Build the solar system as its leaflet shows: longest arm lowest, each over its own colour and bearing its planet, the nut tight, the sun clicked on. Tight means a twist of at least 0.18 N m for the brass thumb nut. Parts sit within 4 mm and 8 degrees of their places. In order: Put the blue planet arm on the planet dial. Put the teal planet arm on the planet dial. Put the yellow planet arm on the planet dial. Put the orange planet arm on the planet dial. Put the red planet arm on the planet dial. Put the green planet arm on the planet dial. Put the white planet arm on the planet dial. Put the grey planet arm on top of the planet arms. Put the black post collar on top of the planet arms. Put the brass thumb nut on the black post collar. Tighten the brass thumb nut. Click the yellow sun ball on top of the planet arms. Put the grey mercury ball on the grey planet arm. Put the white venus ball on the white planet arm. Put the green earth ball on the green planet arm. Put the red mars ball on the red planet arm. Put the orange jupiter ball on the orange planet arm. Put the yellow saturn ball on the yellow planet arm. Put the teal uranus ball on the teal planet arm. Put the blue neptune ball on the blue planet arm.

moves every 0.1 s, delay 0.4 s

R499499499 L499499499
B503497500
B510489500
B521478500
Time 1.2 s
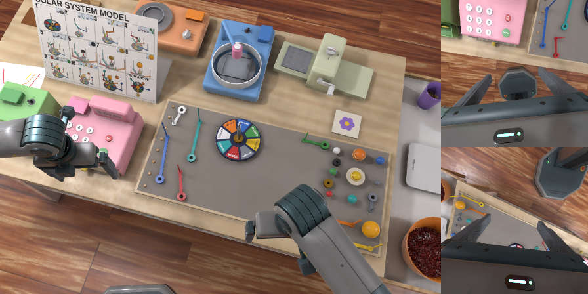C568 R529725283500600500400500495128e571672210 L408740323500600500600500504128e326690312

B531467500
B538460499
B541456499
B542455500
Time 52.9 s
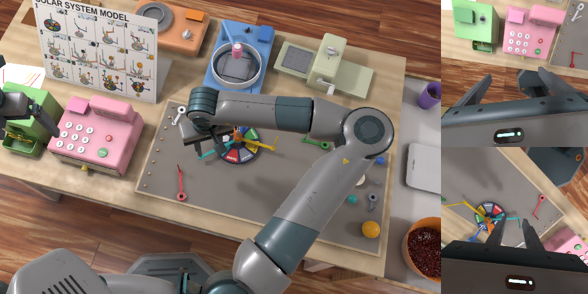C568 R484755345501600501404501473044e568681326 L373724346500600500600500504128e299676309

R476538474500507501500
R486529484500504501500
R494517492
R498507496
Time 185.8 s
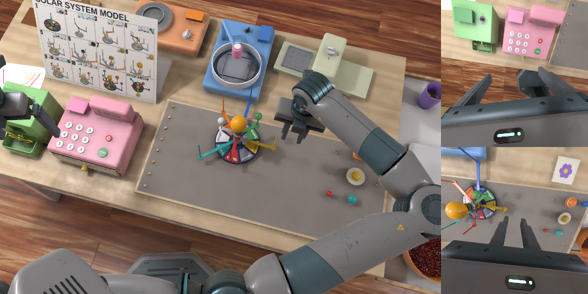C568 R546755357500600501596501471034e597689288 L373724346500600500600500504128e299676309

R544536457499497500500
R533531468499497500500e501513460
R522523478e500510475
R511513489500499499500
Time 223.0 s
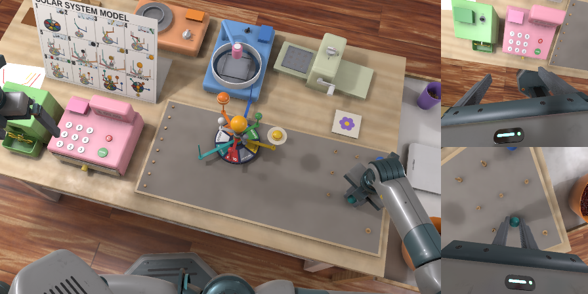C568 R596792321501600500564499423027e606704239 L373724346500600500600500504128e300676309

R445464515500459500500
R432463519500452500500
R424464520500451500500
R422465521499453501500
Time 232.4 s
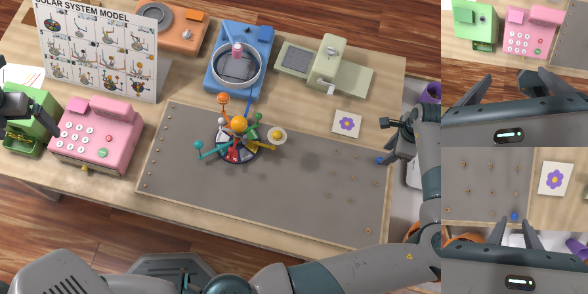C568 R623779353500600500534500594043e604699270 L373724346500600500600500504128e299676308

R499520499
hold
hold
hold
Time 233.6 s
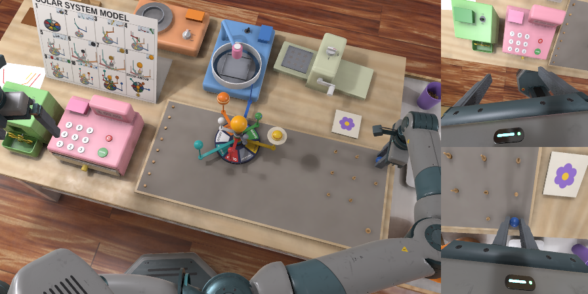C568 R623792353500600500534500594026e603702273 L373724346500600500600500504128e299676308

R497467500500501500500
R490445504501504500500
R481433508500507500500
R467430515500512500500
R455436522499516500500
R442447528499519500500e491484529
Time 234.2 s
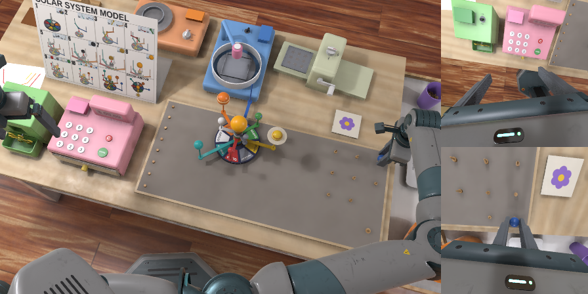C568 R623786353500600500534500594026e603701271 L373724346500600500600500504128e299676308

R435456533499519500500
R430466534500519500500
R427472536500518501500
R425480536500517501500
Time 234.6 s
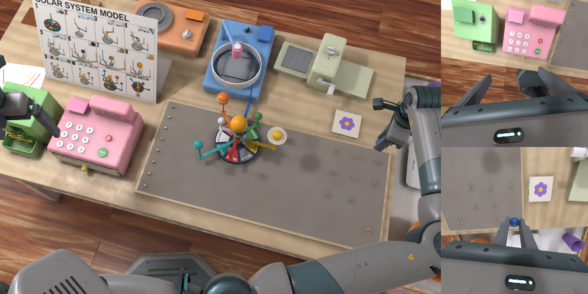C568 R611763359500600501548499588026e603697272 L373724346500600500600500504128e299676308

R425485537500517501500
R424490537500517501500e473487551
R424493538501517501500e469487553
R424496538501517500500
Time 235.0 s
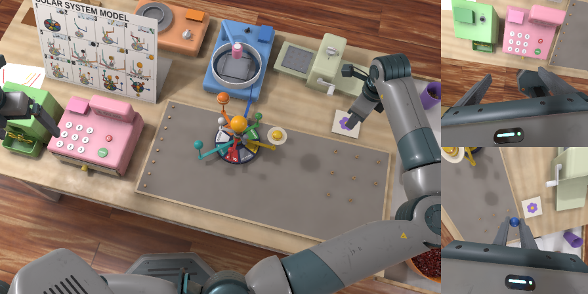C568 R588752371501600500566500575026e599692284 L373724346500600500600500504128e299676308

R423499538501518500500
R423503537500519500500
R424505537500520501500
R429509535501520501500
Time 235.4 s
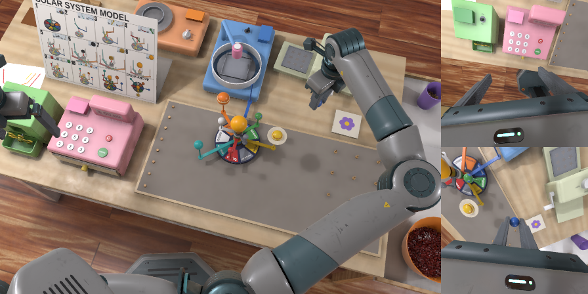C568 R565749382500600500578500562026e590688301 L373724346500600500600500504128e299675308

R436510532501519500500e454500542
R451512523501515500500e463502532
R467511515501510500500e473501522
R483508508e485502512
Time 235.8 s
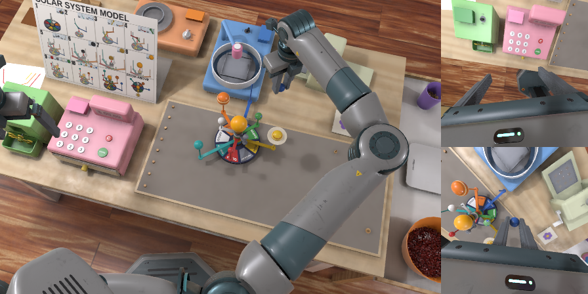C568 R536750397500600499591500541026e576686319 L373724346500600500600500504128e299675308

Re493501505
hold
hold
R500498499500501500500
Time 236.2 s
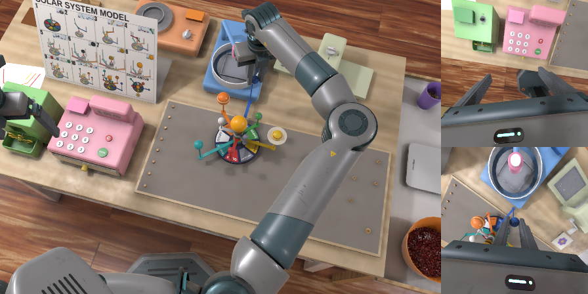C568 R520754405500600500597500524026e563686331 L373724346500600500600500504128e299675308

hold
hold
R500499499
R500501498
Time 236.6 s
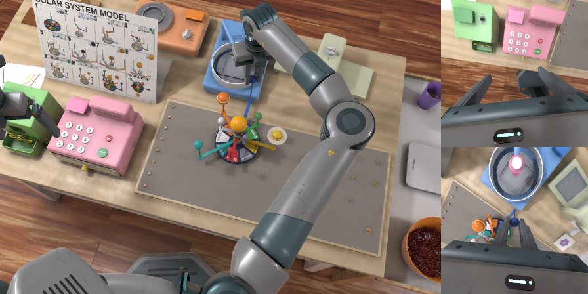C568 R519755406500600500597500524026e562686332 L373724346500600500600500504128e299676308

R500504498
R500506498
R500506498
R500505498
R500505498
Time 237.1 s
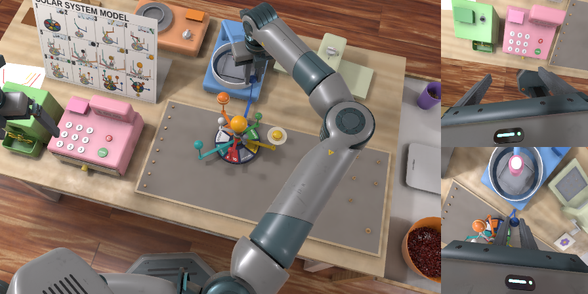C568 R519755406500600500597500523026e562686332 L373724346500600500600500504128e299676308

R500506498
R500506499
R500506499
R499506499
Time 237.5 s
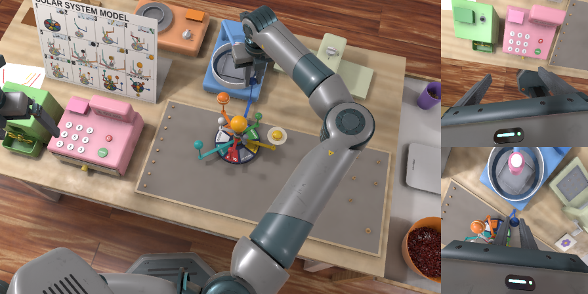C568 R519758405500600500597500523026e562687332 L373724346500600500600500504128e299676308

R499506499
R499505499
hold
hold
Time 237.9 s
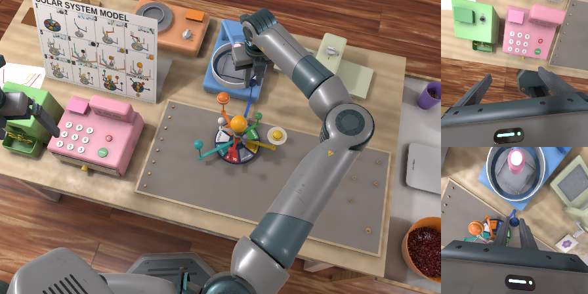C568 R519760405500600500597500523026e563688332 L373724346500600500600500504128e299676308

hold
R499500499500500500512
hold
hold
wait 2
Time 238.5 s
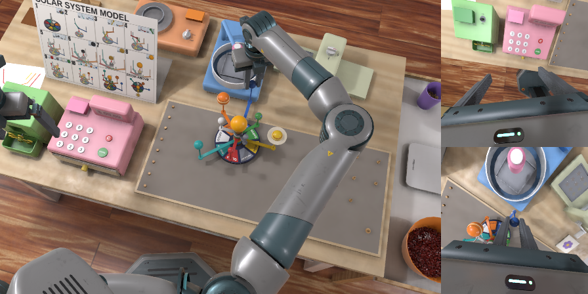C568 R519762405500600500597499523026e563689332 L373724346500600500600500504128e299676308

hold
hold
hold
hold
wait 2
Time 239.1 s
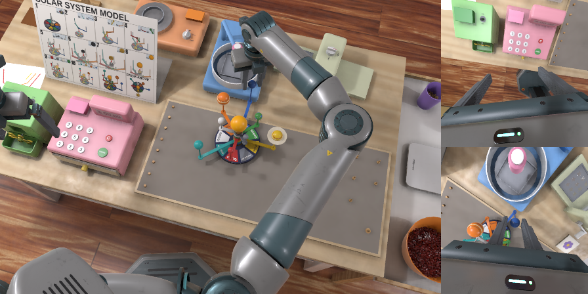C568 R519762406500600500597500523038e562689332 L373724346500600500600500504128e299676308

hold
R501499499
R502500499
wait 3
R500488498
R502476496
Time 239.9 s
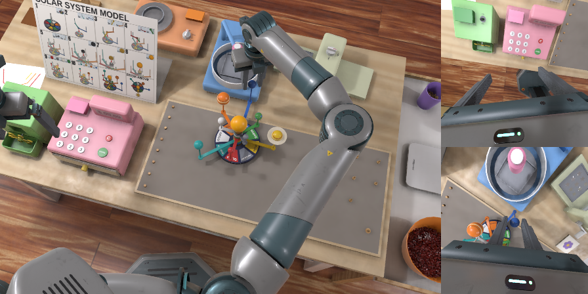C568 R519762405500600500597500523038e563689332 L373724346500600500600500504128e299676308

R513465486
R526462473
R542461458
R551462449
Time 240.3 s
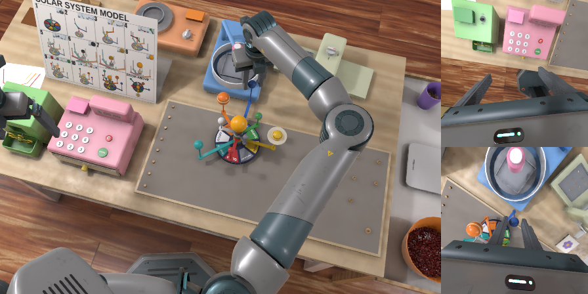C568 R519762405500600500597500523038e563689332 L373724346500600500600500504128e299676308

R557463444
R559466442
R560468440
R560471440
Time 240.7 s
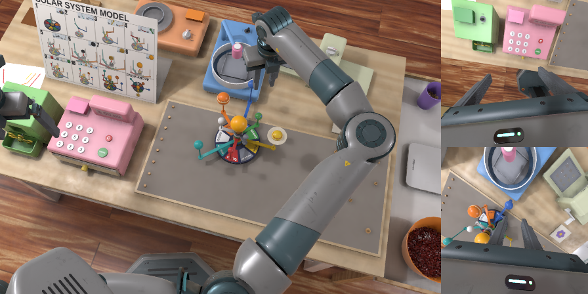C568 R529748396500600501597499523038e571684324 L373724346500600500600500504128e299676308

R558475442e533504442
R554480446
R542488457
R529496469
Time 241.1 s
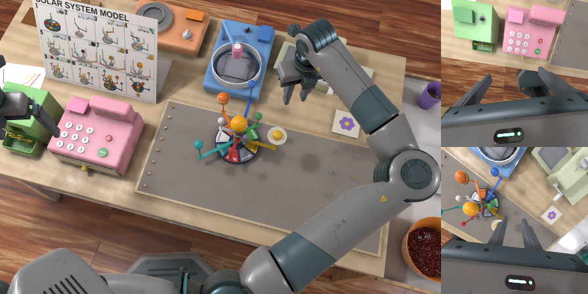C568 R549736377500600501597500523038e587683305 L373724346500600500600500504128e299676308

R515500483
hold
hold
R500499499
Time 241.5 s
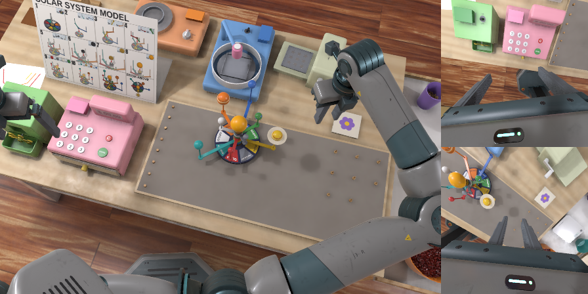C568 R566730360500600501597500523038e598685285 L373723346500600500600500504128e299676308

hold
hold
hold
hold
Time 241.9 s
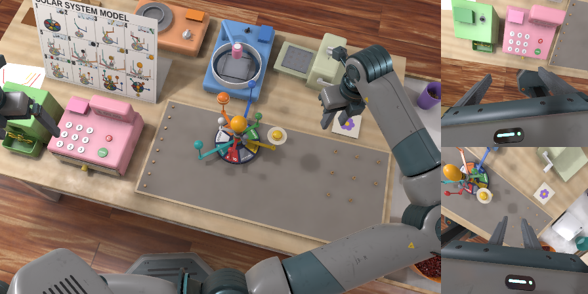C568 R569731357500600500597500523038e600687281 L373724346500600500600500504128e299676308

hold
hold
hold
hold
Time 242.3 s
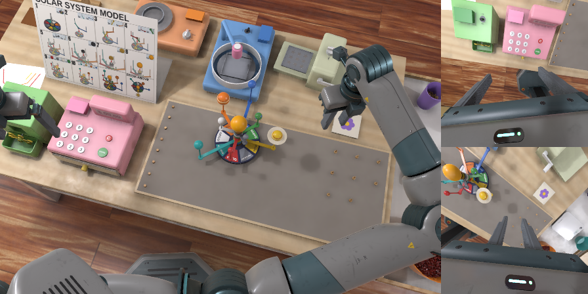C568 R569731357500600500597500523038e600687281 L373724346500600500600500504128e299676308

hold
hold
hold
hold
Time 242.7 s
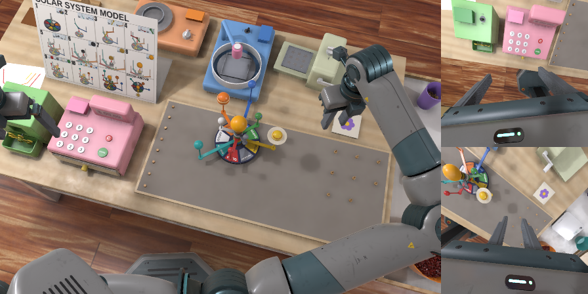C568 R569731357500600500597500523038e600687281 L373724346500600500600500504128e299676308

done
